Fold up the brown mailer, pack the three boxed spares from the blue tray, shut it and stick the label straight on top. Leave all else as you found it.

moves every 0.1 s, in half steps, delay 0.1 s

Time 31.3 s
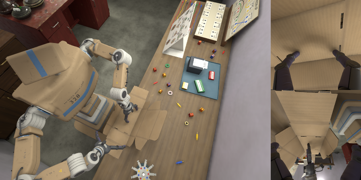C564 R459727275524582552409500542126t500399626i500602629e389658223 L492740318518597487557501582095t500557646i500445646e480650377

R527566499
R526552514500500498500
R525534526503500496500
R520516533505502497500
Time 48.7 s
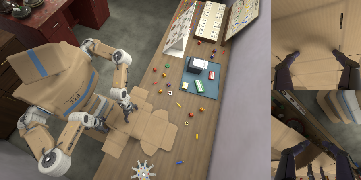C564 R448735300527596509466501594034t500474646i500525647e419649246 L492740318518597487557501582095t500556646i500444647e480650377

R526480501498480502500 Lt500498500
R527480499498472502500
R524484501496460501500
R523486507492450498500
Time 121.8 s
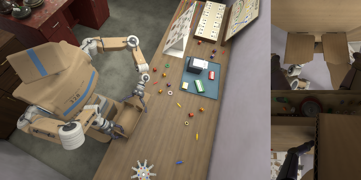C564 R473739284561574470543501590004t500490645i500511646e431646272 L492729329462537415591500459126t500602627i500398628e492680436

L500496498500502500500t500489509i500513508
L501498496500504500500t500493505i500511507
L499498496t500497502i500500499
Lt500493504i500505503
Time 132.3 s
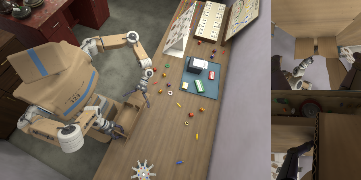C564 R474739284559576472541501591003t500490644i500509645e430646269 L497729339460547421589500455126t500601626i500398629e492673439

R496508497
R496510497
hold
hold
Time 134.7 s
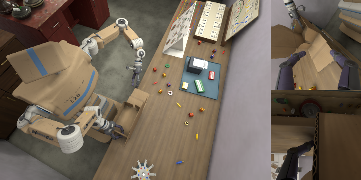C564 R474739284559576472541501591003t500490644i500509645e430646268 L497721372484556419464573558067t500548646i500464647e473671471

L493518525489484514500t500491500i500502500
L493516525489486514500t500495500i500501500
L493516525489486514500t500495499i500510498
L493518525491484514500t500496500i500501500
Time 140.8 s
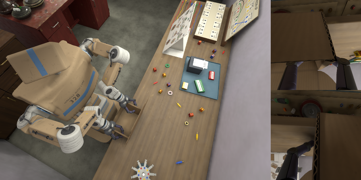C564 R474739284558576472541502591003t500489644i500509645e430646268 L496733328560576474543497590018t500521644i500487642e476643376

L498516498t500493499i500503500
L498512498t500496499i500501500
Lt500497500i500499501
Lt500498500i500497501
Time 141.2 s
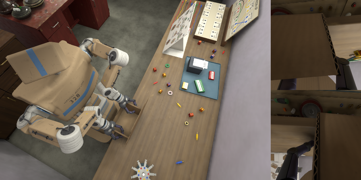C564 R474740284558576472541502591003t500490644i500509645e430646268 L496735328562574474543496590020t500521645i500484644e476645374

Lt500499500i500496501
L498500500498502500500t500493498i500506498
L498500502t500485495i500519493
L499500504496504501500t500477491i500530486
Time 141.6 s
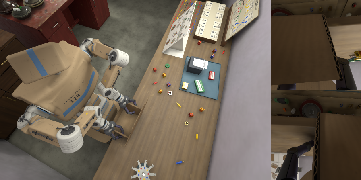C564 R474739284558576472541502591003t500490644i500509645e430646268 L496735328562574474543496590025t500522646i500481645e476645374

L499498504493506503500t500479491
L501498506493506503500t500476490i500528486
L501496506493506503500t500477490
L501496506492508500500t500484494i500521491
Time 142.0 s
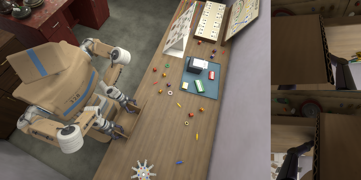C564 R474739284558576472541502591003t500490644i500509645e430646268 L497736329560574469546500589017t500518645i500485644e478645378

L501496506492508500500t500492498i500512496
L501498506494506501500t500494499i500509497
L501498504494506501500
L501498504494506501500t500494497i500512494
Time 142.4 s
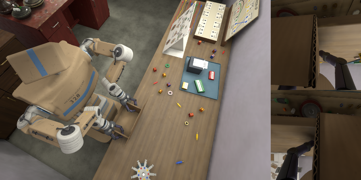C564 R474739284559576472541502591003t500490644i500509645e430646268 L497735330558573463550505586013t500515645i500486645e482645383

L499498504496504501500t500495498i500511495
L500498502t500494497i500515493
Lt500492497i500519491
Lt500489496i500522489
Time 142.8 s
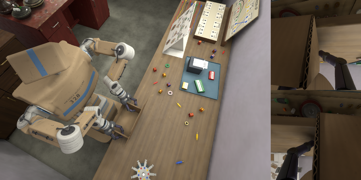C564 R474739284559576472541502591003t500490644i500509645e430646268 L497735330556572459552508585013t500514644i500485645e484646386

Lt500487495i500525487
Lt500486494i500527485
Lt500488495i500525487
L498496502498502500500t500495498i500515493
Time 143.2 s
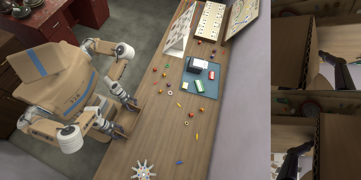C564 R474739284559576472541502591003t500490644i500509645e430646268 L497735330556572459552508585009t500513644i500487644e484646386

Lt500499500i500505498
L498496502496504501500
L500496502495506503500t500494499i500509497
L500496502495506503500t500493498i500509496
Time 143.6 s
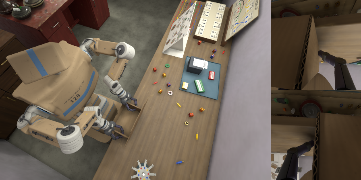C564 R474739283559576473541502591003t500490644i500509645e430646268 L497735330556571457553509584006t500513644i500491643e485646388

L500498502495506503500t500492498i500512495
L498498502493506503500t500495498i500511495
L498496500t500494498i500512495
L498496500
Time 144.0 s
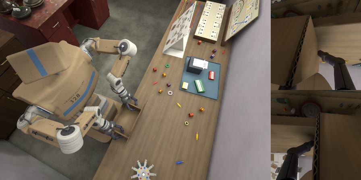C564 R474739283559576472541502591003t500490644i500509645e430646268 L498735330552571452557513581005t500512644i500490644e488647394

Li500513494
hold
hold
L498500500502498498500t500494499i500511495
L498504500505496497500t500496499i500509496
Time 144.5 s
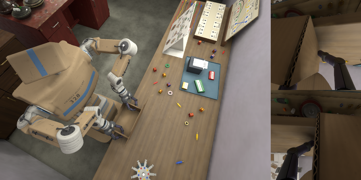C564 R474739283559576472541502591003t500490644i500509645e430646268 L498735330552571451557514581005t500512644i500490644e488647395

L498508500509492496500t500497500i500508497
L496514497511488494500t500498499i500507497
L496518497513486495500t500497499i500508497e465504431
L496520499514484493500t500495498i500509496e466512436
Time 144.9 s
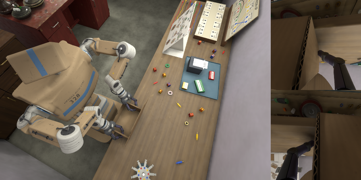C564 R474739284558576472541502591003t500490644i500509645e430646268 L498736330556571458553508584006t500512645i500490644e485647387

L498514500511486494500t500494498e472514449
L498514500509490496500t500494498i500510496
Lt500494498i500511495
Lt500492497i500509497
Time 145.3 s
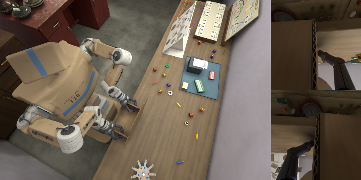C564 R474739284558576472541502591003t500490644i500509645e430646268 L498739330561572468546500589005t500511645i500490644e479648378

L498512500503496496500t500493497
hold
L496512499i500509497
hold
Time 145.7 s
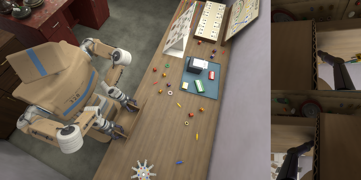C564 R474739284558576472541502591003t500490644i500509645e430646268 L498739330561573469546499589005t500511645i500489644e479648377

hold
R502502498t500519490i500473484 L500504498t500492497i500512496
R509496498t500517491i500475486 L507496497500498498500t500487494i500518492
R523488497t500516492i500477487 L521488498i500519491
R536482495498498498500t500515493i500478489 L535482497t500486493i500519491
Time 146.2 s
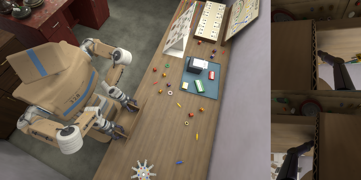C564 R475739283558576472541502591003t500489644i500509645e430646268 L499738330560573469546499589004t500511645i500490645e480648378

R546482495 L545482499500498498500t500490496i500512495
R550486494498496498500t500514493i500479489 L551486498500496500500t500494498i500506498
R554490495e499504494 L553490499
R552490495500496500500t500514494e499502496 L549492498498496498500
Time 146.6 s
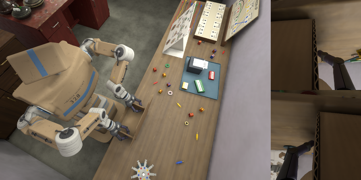C564 R485737282560575473539502592004t500489645i500509645e429646266 L509736329561573470544499590005t500510645i500489645e483647384

R542492494500496500500 L535494499t500493497i500511496
R527494496 L520494500500498500500t500495498i500508497
R513496499i500480490 L508496500
R504496501
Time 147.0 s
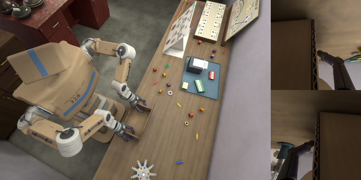C564 R493736281560576474538502593004t500489645i500509645e429646265 L516735329562573471543499590005t500511645i500489645e485647387

hold
hold
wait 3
R497500504
hold
